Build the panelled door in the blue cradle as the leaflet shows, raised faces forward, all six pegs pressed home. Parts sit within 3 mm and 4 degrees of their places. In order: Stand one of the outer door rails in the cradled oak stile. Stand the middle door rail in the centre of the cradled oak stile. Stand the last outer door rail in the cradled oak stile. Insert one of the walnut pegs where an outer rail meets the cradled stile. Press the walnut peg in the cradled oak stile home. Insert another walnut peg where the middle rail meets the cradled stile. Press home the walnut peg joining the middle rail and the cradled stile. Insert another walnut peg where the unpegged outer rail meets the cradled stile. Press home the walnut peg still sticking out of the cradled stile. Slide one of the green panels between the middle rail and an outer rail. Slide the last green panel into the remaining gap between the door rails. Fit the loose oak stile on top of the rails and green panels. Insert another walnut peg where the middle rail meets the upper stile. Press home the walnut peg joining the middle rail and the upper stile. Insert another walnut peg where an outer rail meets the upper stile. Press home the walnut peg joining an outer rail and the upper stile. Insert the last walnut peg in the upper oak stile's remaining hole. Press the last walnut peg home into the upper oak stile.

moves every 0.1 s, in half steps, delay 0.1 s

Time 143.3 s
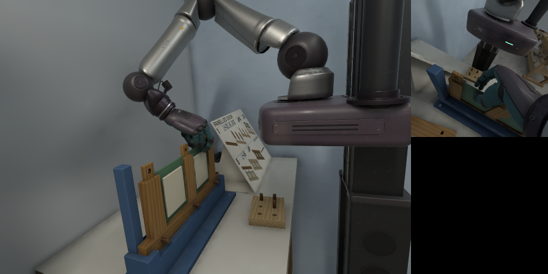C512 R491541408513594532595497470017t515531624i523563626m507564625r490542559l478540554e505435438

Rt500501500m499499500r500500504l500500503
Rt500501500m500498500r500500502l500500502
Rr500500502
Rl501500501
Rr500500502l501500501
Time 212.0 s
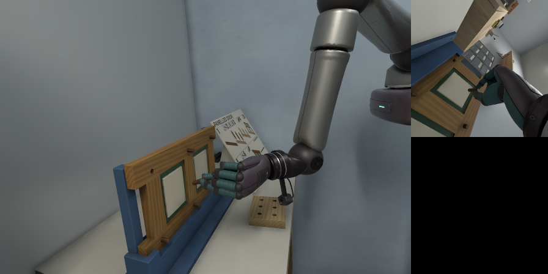C512 R492546361406487532467513407000t515537624i516558625m507545564r490543557l478541552e575463373

R442460433523500545500
R443464448521500540500
R444470466516500532500
R460478483511500521500
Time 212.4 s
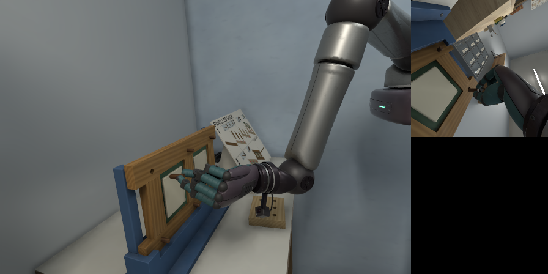C512 R484540352411464529463516408000t515537624i516558625m507545564r490543557l478541552e576470369

hold
hold
hold
hold
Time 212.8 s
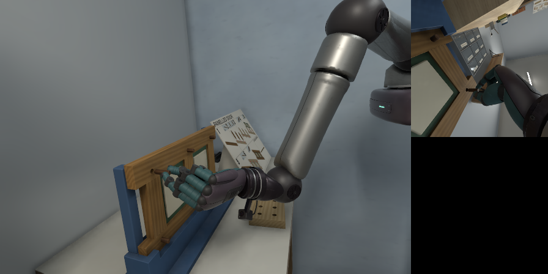C512 R479538349415454527462517409000t515537624i516558625m507545564r490543557l478541552e575475368

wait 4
R504496501499498497500
R501496503498498495500
R499496504498498495500
R496498505
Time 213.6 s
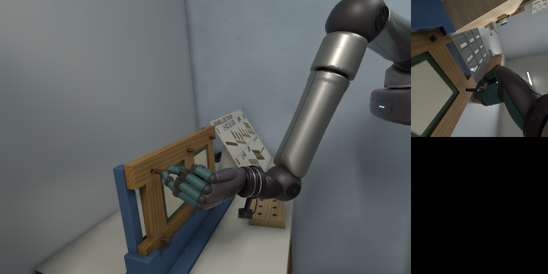C512 R479537349414456527463517409000t515537624i516558625m507545564r490543557l478541552e575474368

R493498506
R493498506
R493498506
R493498506
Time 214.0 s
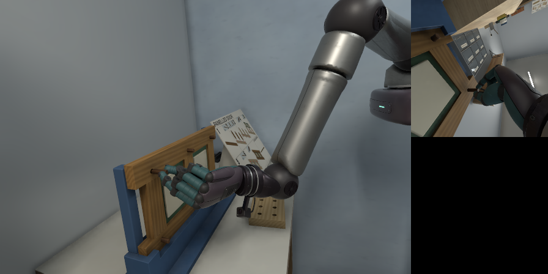C512 R477538350414457527463517409000t515537624i516558625m507545564r490543557l478541552e575474369

hold
hold
hold
hold
R502498501
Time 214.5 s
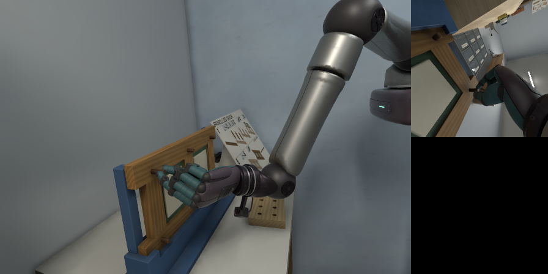C512 R476538350414457527463517409000t515537624i516558625m507545564r490543557l478541552e575474369

hold
hold
hold
R499498504
R493498506
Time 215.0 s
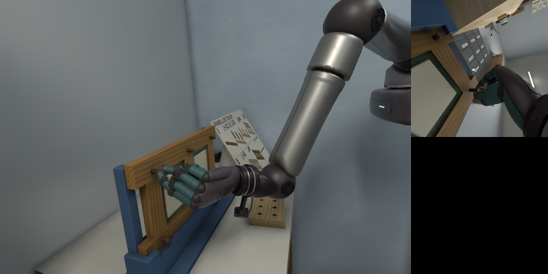C512 R476538350414457527463517409000t515537624i516558625m507545564r490543557l478541552e575475369

R488498508
R486496508t501506498i501495499
Rt500502500i500498500
Rt500499500i500501500
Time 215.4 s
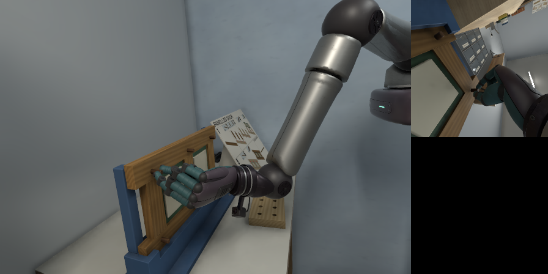C512 R474538351414457527463517409000t515537624i516558626m507545564r490543557l478541552e574475370

Rt500497500i500503499
Rt500497500
hold
R504498501t500495500i499503500m500499503r500499502l500499502
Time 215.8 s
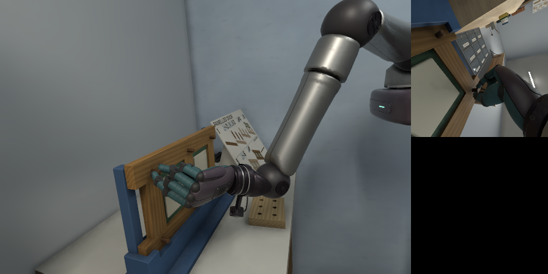C512 R474537351414457527463517409003t515534624i516561625m507545564r490543557l478541552e574475370

R518498498t500495500i499503501m500499505r500498504l501498503
R533498498t500495500i499503501m499500504r500500504l501498503
R540496507m499501504r500500504l501498503
R536494518m499501504r500501503l501499503
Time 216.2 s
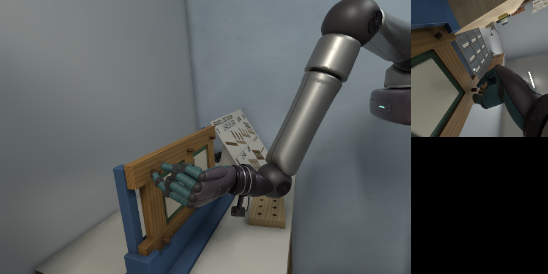C512 R476538351414457526463517409010t515529624i515565626m506544569r490542561l479539555e575474369

R519494522m500500502r500500502l500500502e496488509
R504496519m500500502r500500502l500500502
R491496514m500500502
R483498511r500499501l500500501
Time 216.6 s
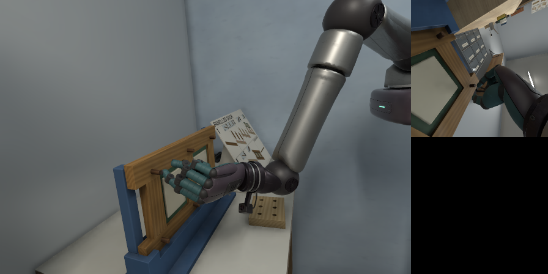C512 R479537354414457527463517409011t515528624i515565626m506544572r490542564l479538558e575472370

R481498512r500499501l500501501
R475498514i500501500m500499501
R469498518500502500500i500502500r500499501
R466498521
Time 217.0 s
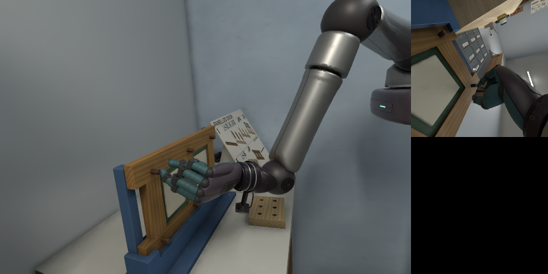C512 R478537354414457526464517408010t515528624i515563625m506544574r490541565l478539559e574473371

R467498524i500505501
R472500524i499507502
R487500518i499508503
R502500511i499509503
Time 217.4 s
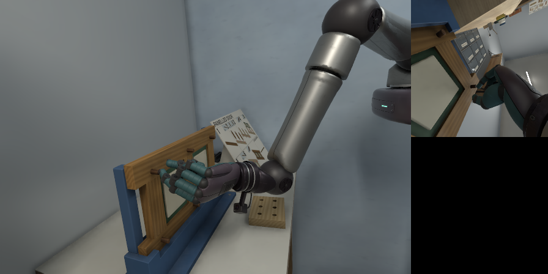C512 R477537353413456524465517408008t515528624i516560623m506543574r490540566l479539560e573474372

R518498503i499510503
R527498495i499509502
R526498493
Ri500502500
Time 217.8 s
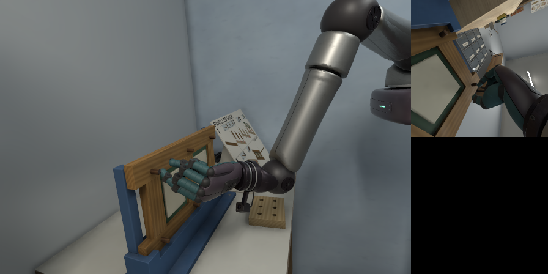C512 R478537355414457526464517408012t515528624i515568626m506543574r490540566l479539560e574473371

R514496497i500496499
Ri500495499
hold
R504498501
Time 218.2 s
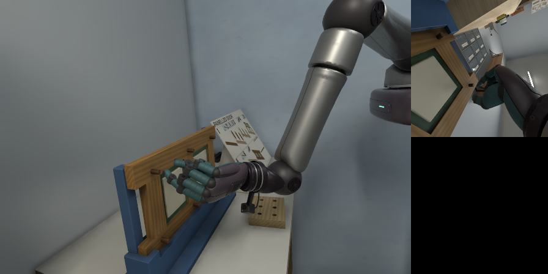C512 R481537353414457527463517409012t515528624i515567626m506543574r490540566l479539560e575472370

hold
Ri500499500
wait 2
R525490490t500498500i500502500
R548482480t500494500i500505500
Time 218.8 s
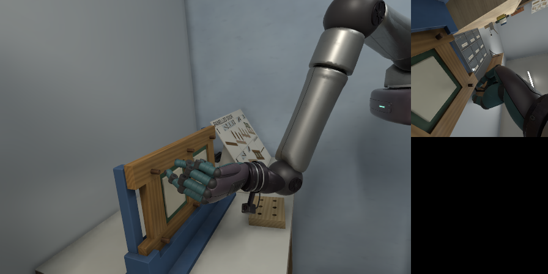C512 R481537353414457527463517409011t515528624i515566626m506543574r490540566l479539560e575472370

R571474471i500505500
R581468467t500496500i500504500
R581466467t500495500i500506500
R582464465
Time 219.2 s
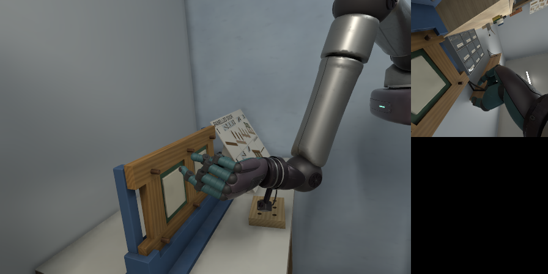C512 R493533348414457527463517409021t515521624i515572626m506543574r490540566l479539560e579464366

R581464467t500493500i500507500
R579464468
R558472477
hold
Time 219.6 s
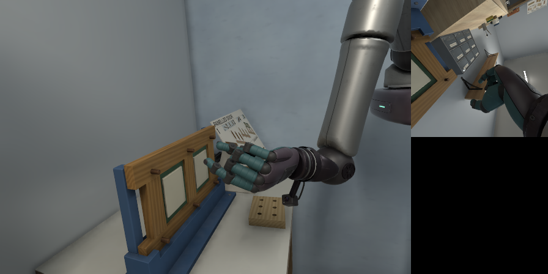C512 R503528343414457527463517409030t515515624i515579626m506543574r490540566l479539560e583459363

R514492497
hold
hold
hold
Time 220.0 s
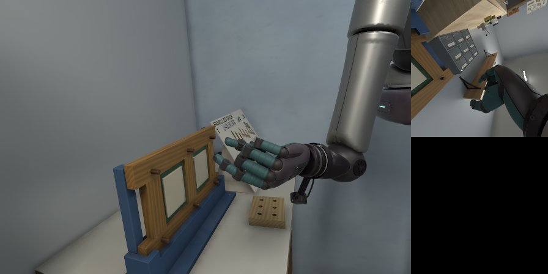C512 R506527342414457527463517409031t515515624i515579626m506543574r490540566l479539560e585457362

hold
hold
hold
hold
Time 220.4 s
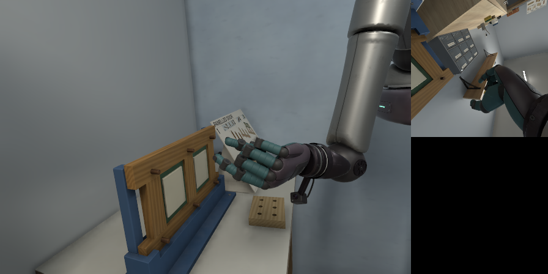C512 R506527342414457527463517409031t515515624i515579626m506543574r490540566l479539560e585457362

hold
hold
hold
hold
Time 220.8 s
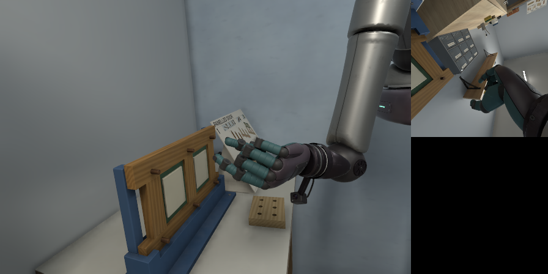C512 R506527342414457527463517409031t515515624i515579626m506543574r490540566l479539560e585457362

done
